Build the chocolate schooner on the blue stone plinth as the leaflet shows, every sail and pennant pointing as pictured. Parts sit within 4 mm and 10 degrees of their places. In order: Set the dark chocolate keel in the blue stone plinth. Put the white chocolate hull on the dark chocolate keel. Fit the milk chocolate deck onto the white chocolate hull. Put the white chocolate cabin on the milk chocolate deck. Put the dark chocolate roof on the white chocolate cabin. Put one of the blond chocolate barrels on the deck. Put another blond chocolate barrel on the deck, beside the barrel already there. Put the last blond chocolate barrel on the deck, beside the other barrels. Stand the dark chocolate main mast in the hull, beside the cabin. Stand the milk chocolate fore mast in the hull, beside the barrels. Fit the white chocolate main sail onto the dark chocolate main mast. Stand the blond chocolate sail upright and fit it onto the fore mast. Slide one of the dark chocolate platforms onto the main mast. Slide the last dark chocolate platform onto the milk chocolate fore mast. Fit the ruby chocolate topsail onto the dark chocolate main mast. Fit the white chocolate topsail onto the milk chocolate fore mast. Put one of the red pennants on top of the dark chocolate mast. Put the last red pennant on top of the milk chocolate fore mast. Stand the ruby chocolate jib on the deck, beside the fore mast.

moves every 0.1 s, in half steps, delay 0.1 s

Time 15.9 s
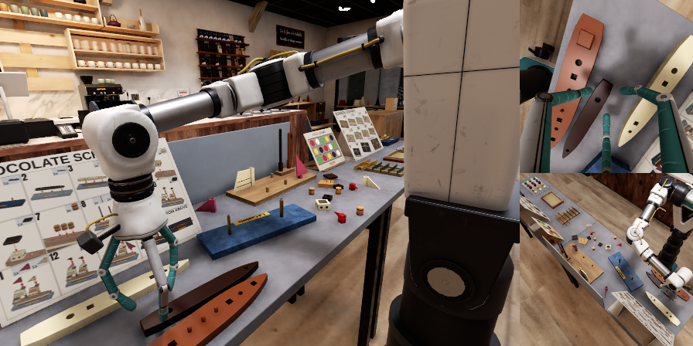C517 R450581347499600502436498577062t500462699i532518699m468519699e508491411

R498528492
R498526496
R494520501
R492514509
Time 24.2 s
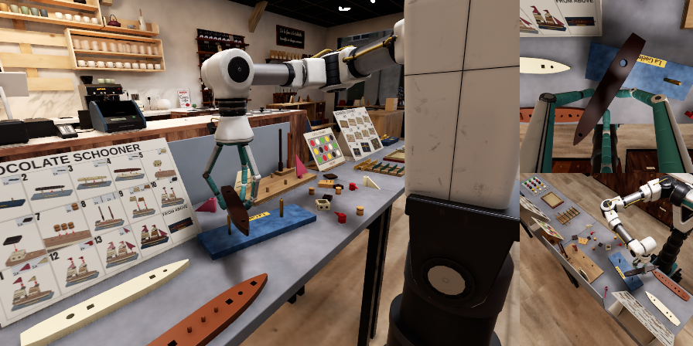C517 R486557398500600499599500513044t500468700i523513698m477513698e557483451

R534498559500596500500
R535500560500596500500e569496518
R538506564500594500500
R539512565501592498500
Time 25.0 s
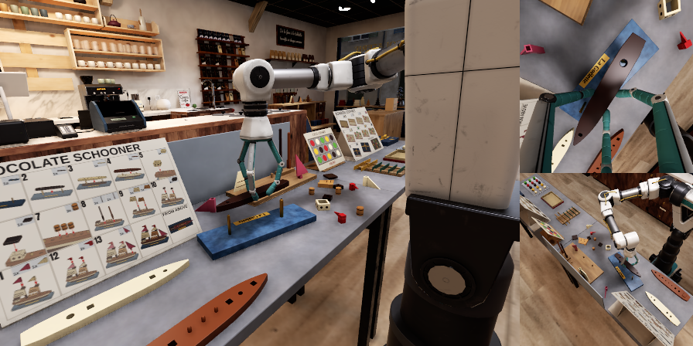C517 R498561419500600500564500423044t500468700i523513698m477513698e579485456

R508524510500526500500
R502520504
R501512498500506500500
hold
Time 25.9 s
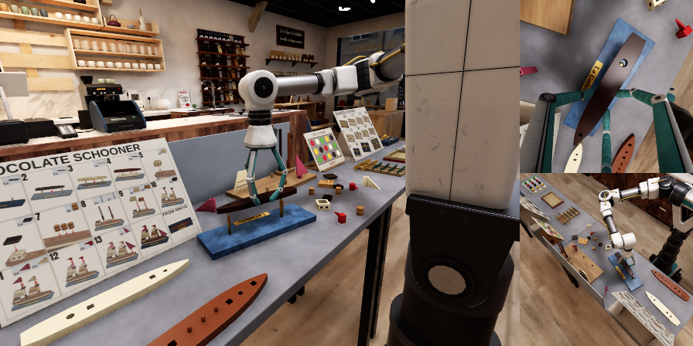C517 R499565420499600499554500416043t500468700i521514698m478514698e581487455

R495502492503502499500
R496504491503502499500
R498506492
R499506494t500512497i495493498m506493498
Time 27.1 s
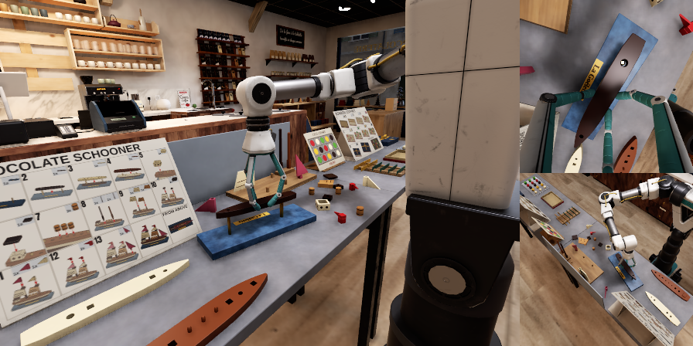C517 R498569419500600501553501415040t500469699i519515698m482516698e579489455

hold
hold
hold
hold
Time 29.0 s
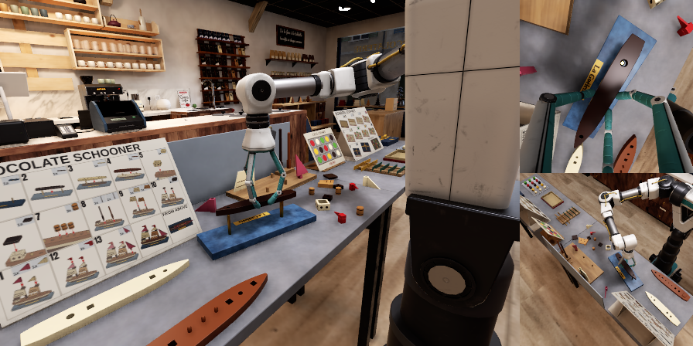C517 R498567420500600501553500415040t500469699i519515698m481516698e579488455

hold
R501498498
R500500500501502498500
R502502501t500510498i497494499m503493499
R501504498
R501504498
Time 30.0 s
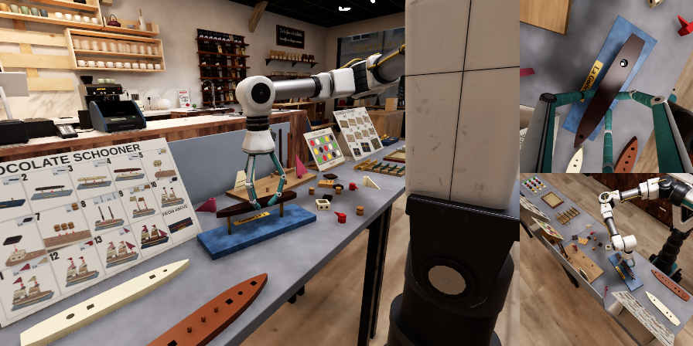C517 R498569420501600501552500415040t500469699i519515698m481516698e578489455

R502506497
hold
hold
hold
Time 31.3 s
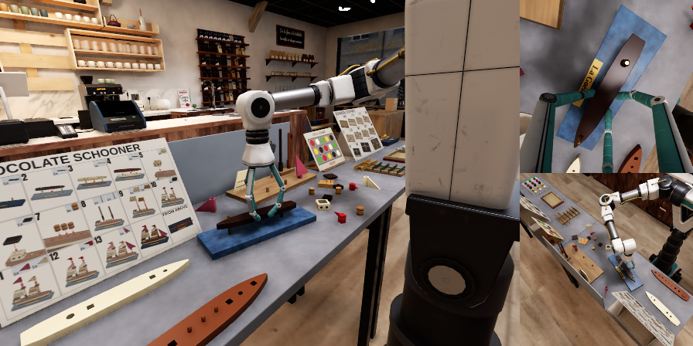C517 R498579420501600501552500415040t500469699i519515698m481516698e578493454

R501524498
R502514497
hold
hold
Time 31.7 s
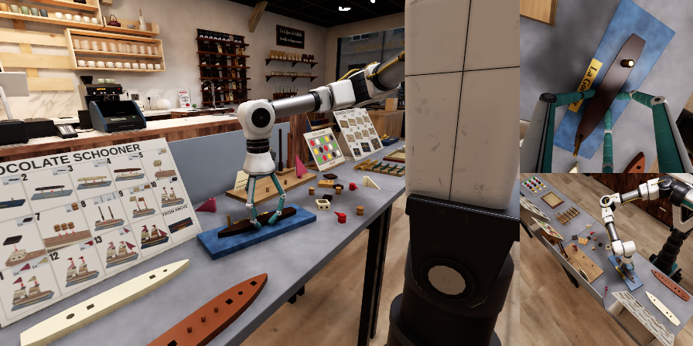C517 R498582420501600501552500415040t500469699i519515698m481516698e578495453

Rt500507499i498496499m502495499
Rt500502500i499499500m501498500
Rt500499500i501500500m499500500
Rt500499500i502501500m499501500
Rt500499500m498501500
Rt500498500i503501500m497501500
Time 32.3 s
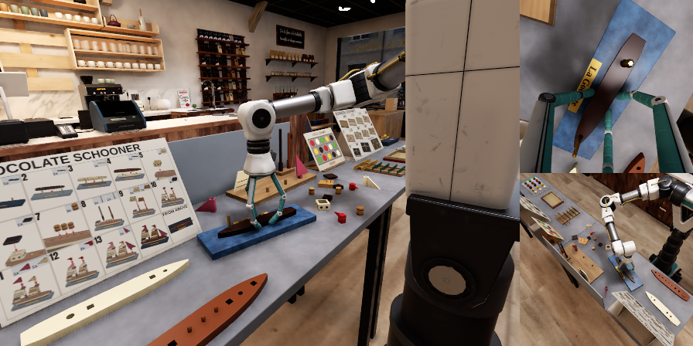C517 R498583420501600501552500415044t500467699i520516698m480517698e578495453

Rt500494500i507503501m493503501
R499498497t500493500i510503501m491503501
Rt500495500i509502501m492502501
Rt500500501m492501501
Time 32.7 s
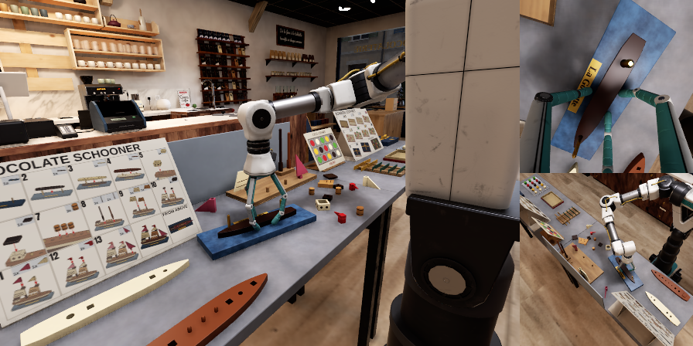C517 R498583420501600501552500415059t500460699i529519699m473519699e578495453

Rt500502500i503500500m492500501
Rm493500501
R499496497m494500501
R499484497
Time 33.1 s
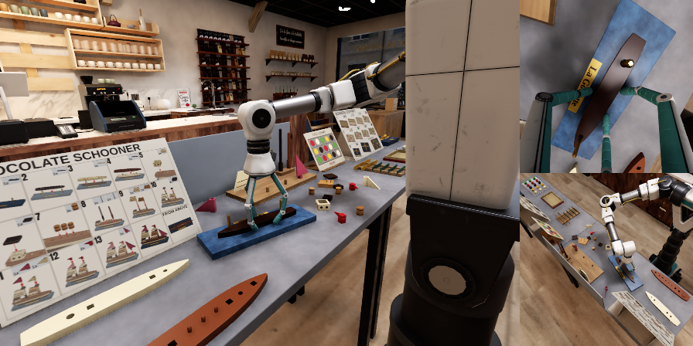C517 R498583420501600501552500415063t500462699i532519699m467518699e578495453

R498466496
R494438491m501500500
R485418483499498502500m503500499
R464416463500496500500
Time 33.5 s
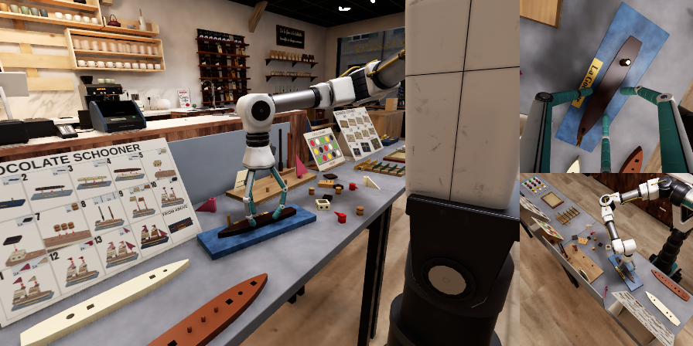C517 R497574419500600501552500415064t500462699i532519699m465519700e578492454

R441428444500494500500m502500500
R419446423500494500500
R407460415500494500500
R401468409500494500500e380496465
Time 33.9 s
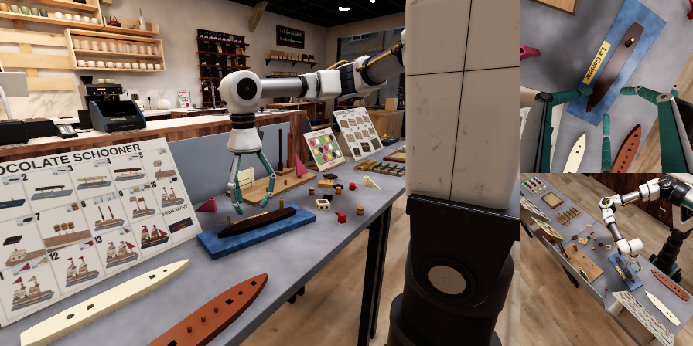C517 R485564408500600501555500417063t500462699i532519699m467519700e562490452

R399476408500492500500e380494458
R400484407500492500500
R400492407500492500500
R400500407501492503500
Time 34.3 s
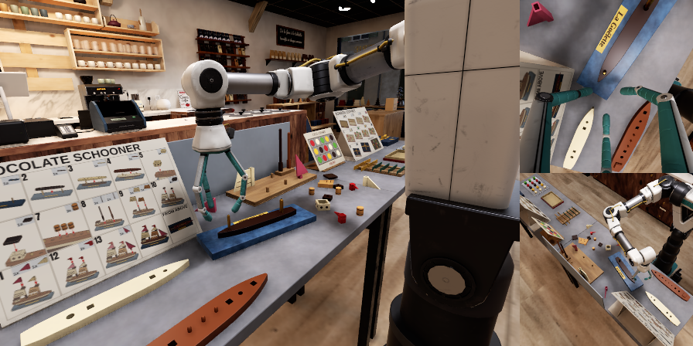C517 R468561393501600500559500419063t500462699i532519699m467519700e541489443

R400508407501492503500
R402516408501492503500
R401524409499492502500
R403532410499492502500
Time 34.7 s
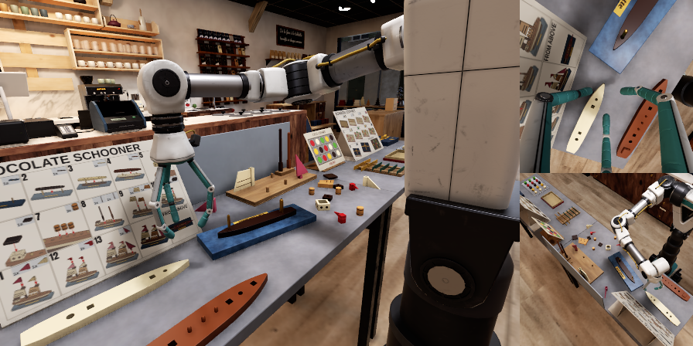C517 R451564378501600500563500422063t500462699i532519699m467519700e523491429

R406538413499492502500
R413538417501494503500
R419536426501494503500
R433532437
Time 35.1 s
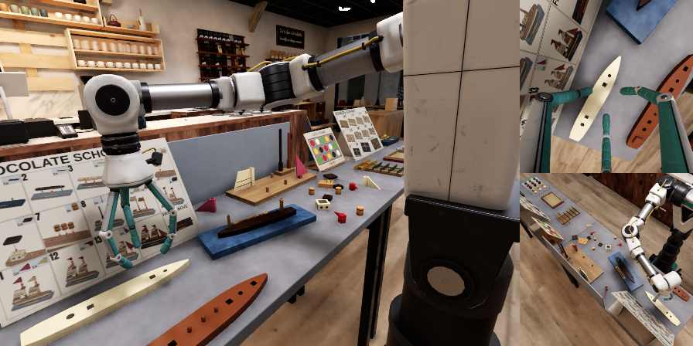C517 R434571362501600500566499425063t500462699i532519699m467519700e509493412

R448530451
R466530467501498503500
R481530481
R492528490
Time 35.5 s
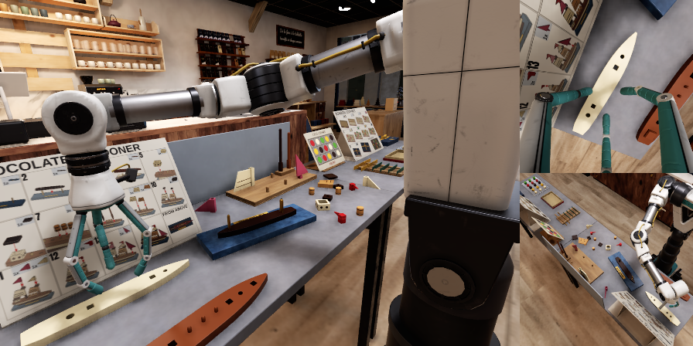C517 R428576357500600500567500426063t500462699i532519699m467519700e504495403

R498522496
R501514498
hold
hold
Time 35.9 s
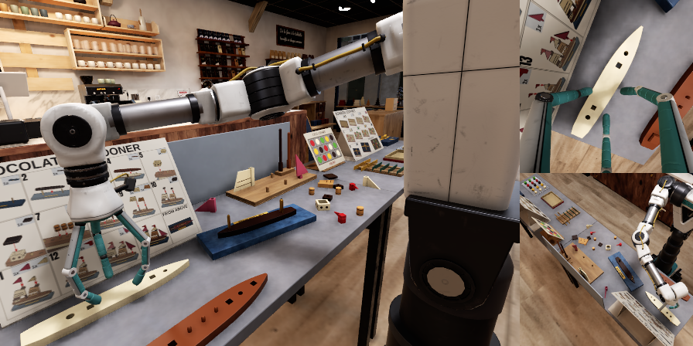C517 R428579357500600500567500426063t500462699i532519699m467519700e504496402

hold
R499508497t500497500i503501500m498502500
R499520497t500491500i508504500m493504500
R499534497t500491500i508504500m492505500
R499540497m494503500
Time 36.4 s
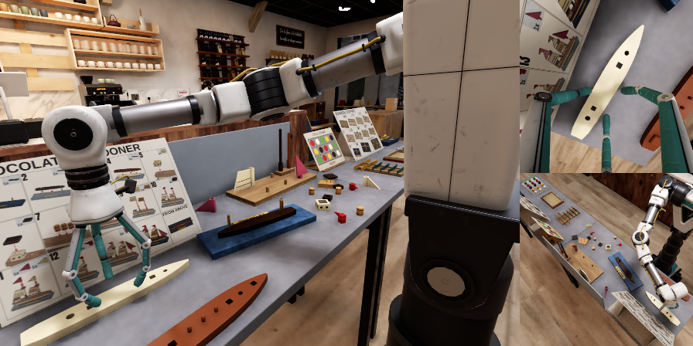C517 R427581357500600500567500426074t500456699i537522699m463522700e504497401

R501538498500498500500
R499528497
R499516497
hold
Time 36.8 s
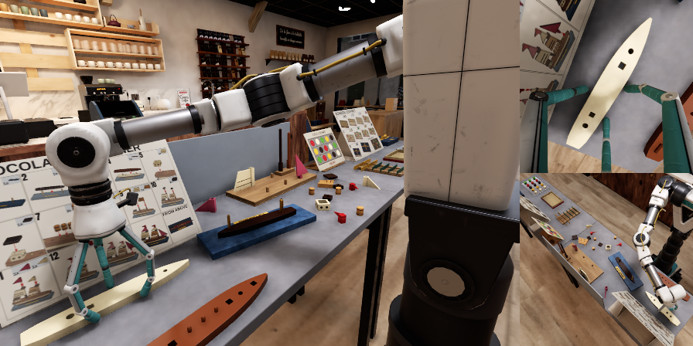C517 R427587357500600500568500426081t500453699i540523699m459523700e504500399

hold
hold
Rt500503500i498499500m502499500
Rt500508500i493496500m507496500
Rt500512500i490494500m510494500
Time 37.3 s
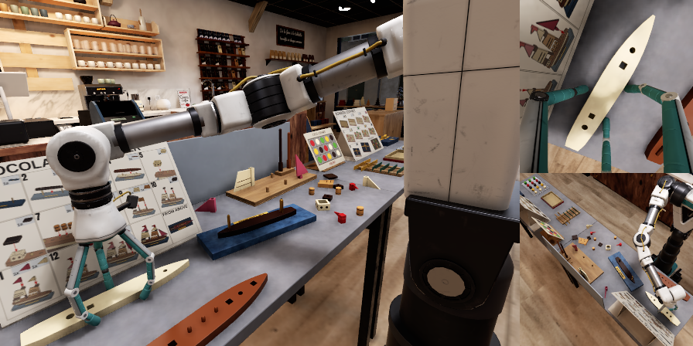C517 R427588356500600500568500426076t500456699i538522699m461522700e504500399

Rt500502500i498499500m502499500
Rt500505499i493496499m507496498
Rt500510498i489493498m512493497
R501496498t500513498i485491497m515491497
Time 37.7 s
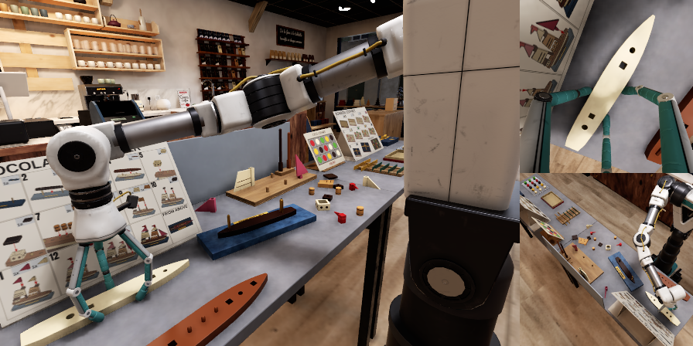C517 R427588356500600500568500426060t500462699i530519699m470519698e504500399

R501488498t500513498i488491498
R501476498t500514498i492491499m507491499
R501462498t500513498i495490499m505491499
R501454498m504490499
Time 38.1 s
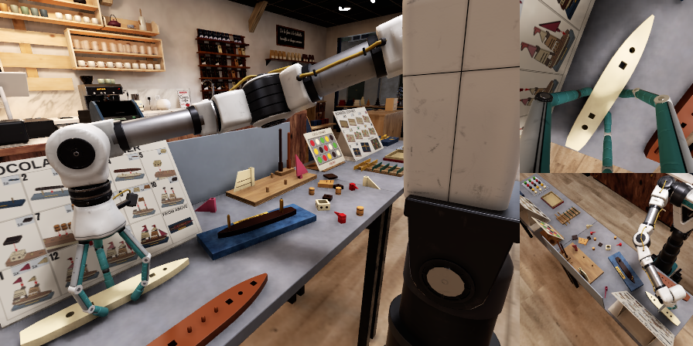C517 R427586357500600500568500426054t500462699i526518699m474518699e504499400

R501456498
R501464498i496489498m504489498
hold
R501488498
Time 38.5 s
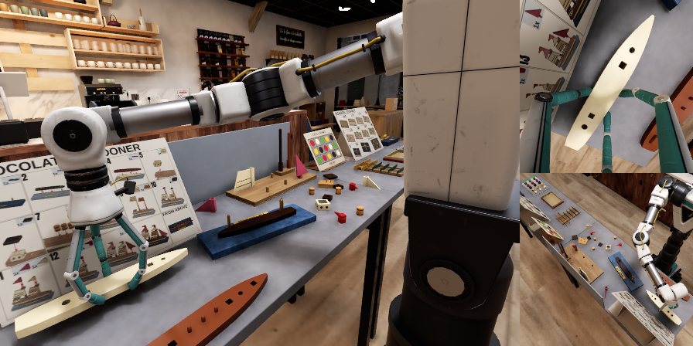C517 R427580356500600500568500426054t500462699i526517699m474517699e504496402

Ri497489498m503490498
hold
Ri498489498m502490498
R501494498
R503482499500496500500m501490499
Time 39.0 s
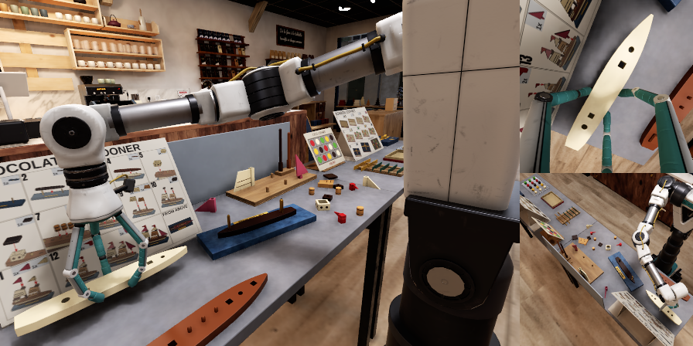C517 R427579357500600500568500426054t500461699i526516699m474517698e504496401

R506468502500490500500
R519448514500476500500
R535434531500460500500
R555422551500442500500
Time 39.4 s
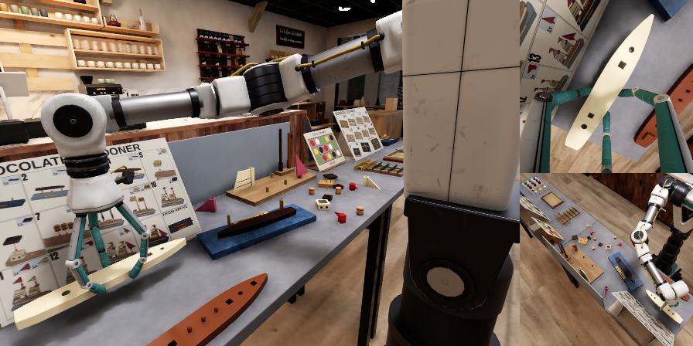C517 R430573359500600500576500435055t500461699i526516699m473516699e505493406

R568418564500428500500
R576418571500416500500
R577420570500410500500
R573426567500408500500
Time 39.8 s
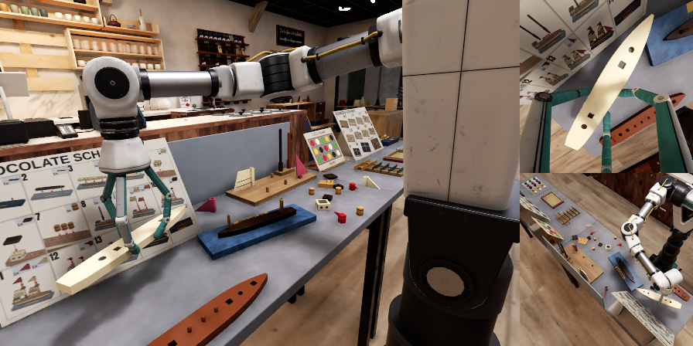C517 R441559370499600500597501476055t500461699i526516699m473516699e515485423

R570432565501408498500
R568444562501406498500
R566452560501406498500
R566464560501406498500
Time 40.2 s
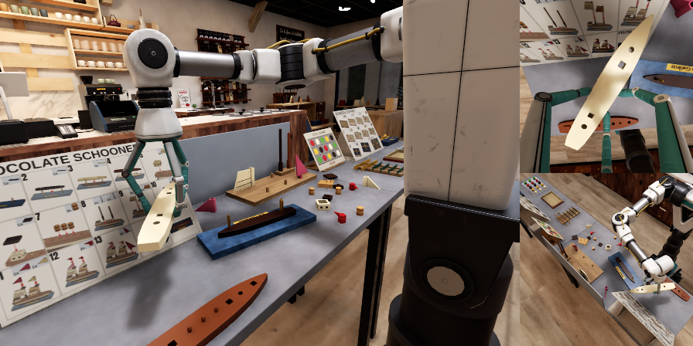C517 R453549382499600500595501531055t500461699i526516699m473516699e526479435

R564470559501406498500
R564480559501406498500
R566488560501406498500
R568496561500406500500
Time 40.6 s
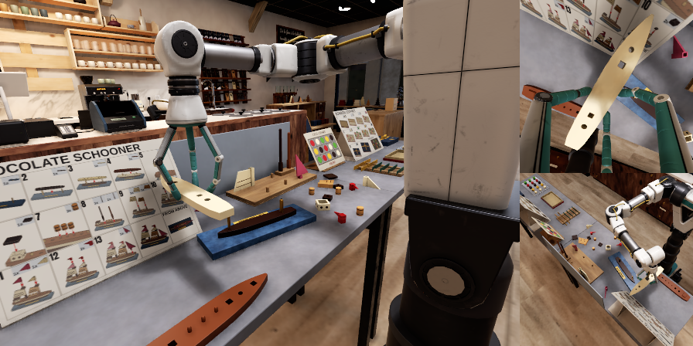C517 R464546393499600500565500576055t500461699i526516699m473516699e538476444

R569504563500406500500
R572516566500406500500
R576526571501408498500
R579536573501408498500
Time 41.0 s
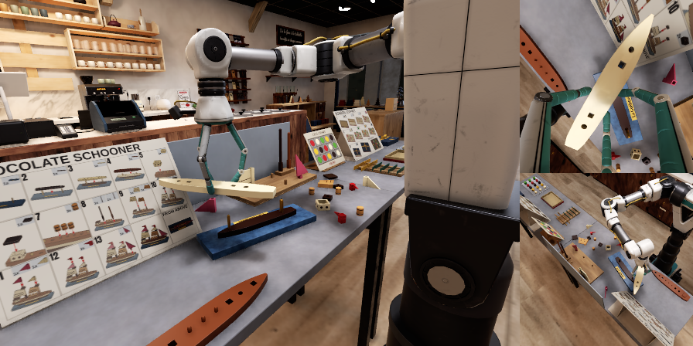C517 R477548404499600500515500599055t500461699i526516699m473516699e553476451

R581542574501412498500
R578544571501420498500
R570542565501432498500
R559536553500448500500
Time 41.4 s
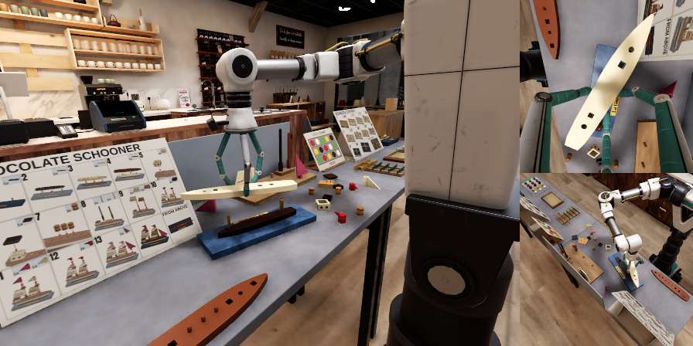C517 R490556417499600500467500594055t500461699i526516699m473516699e570478455

R545532540498460499500
R531530526500472500500
R518528516501478498500
R508524505
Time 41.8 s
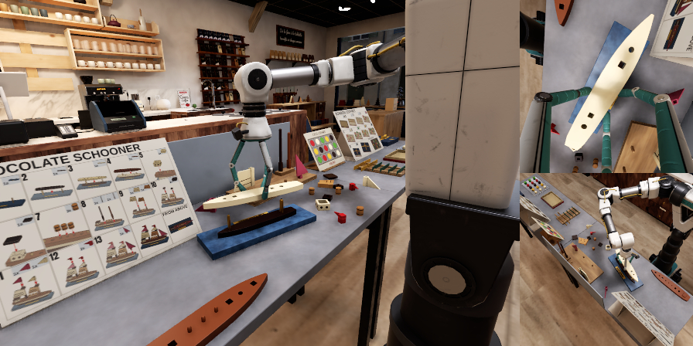C517 R496562423499600499449500586055t500461699i526516699m473516699e579480456

R503518499500492500500
R501510498i499490499
hold
hold
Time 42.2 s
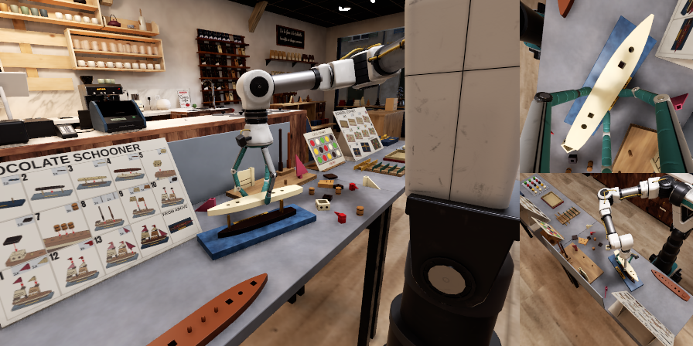C517 R497565424499600499446500584055t500461699i526516699m473516699e579482456

hold
Ri491494497m509494497
R497500498503500499500
R494504498
R494508498
R497508498
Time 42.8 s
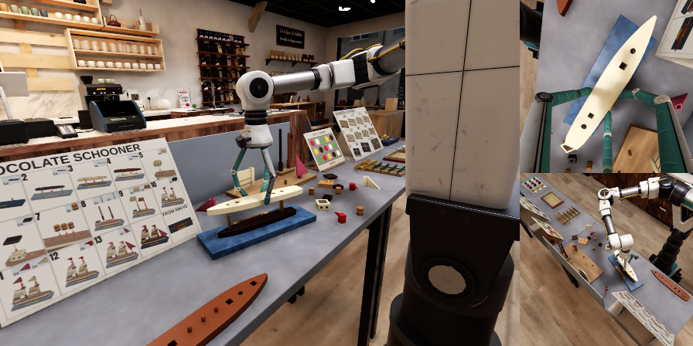C517 R496566424500600500446500584052t500462699i524518698m476518698e578482456

R500506496
R500504496
R500504496
R499504497
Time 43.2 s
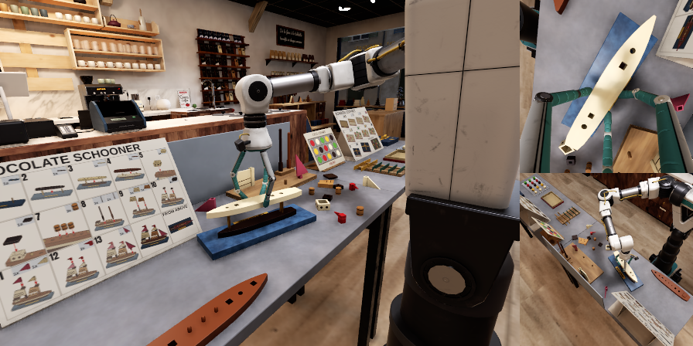C517 R496567424500600500446499584052t500462699i524518698m476518698e578483456

R501506498
R501508498
hold
R499504497
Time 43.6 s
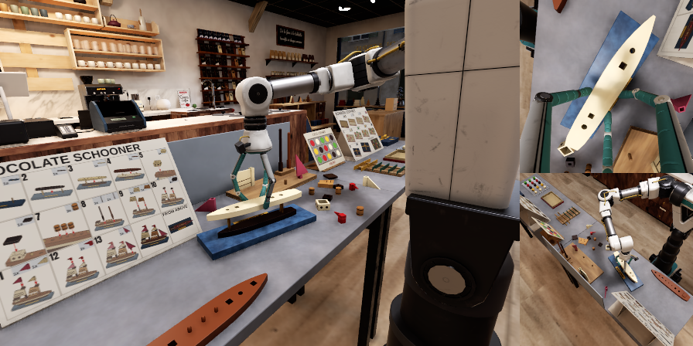C517 R496569424500600500445500584052t500462699i524518698m476518698e578483456

hold
hold
hold
R499496497
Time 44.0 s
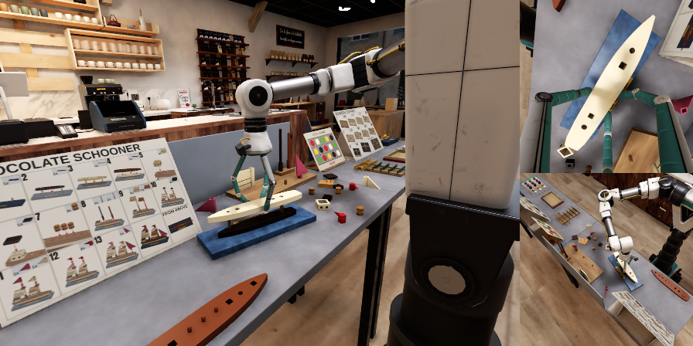C517 R496570424500600500445500584052t500462699i524518698m476518698e578484456

R500500496
R502504497
R502514497
R502524497
R501532498
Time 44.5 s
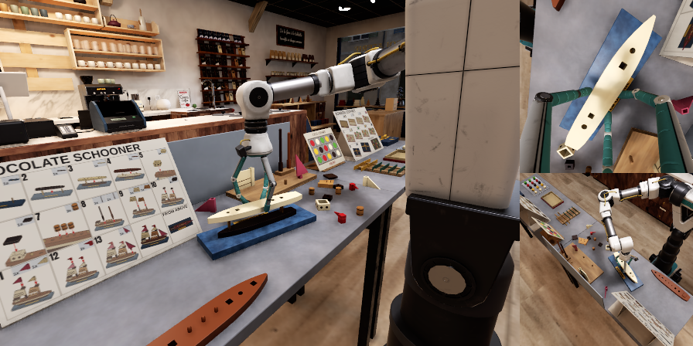C517 R497572424500600500445500584052t500462699i524518698m476518698e578485456

R499532497
R501526498
R503518499
R503510499
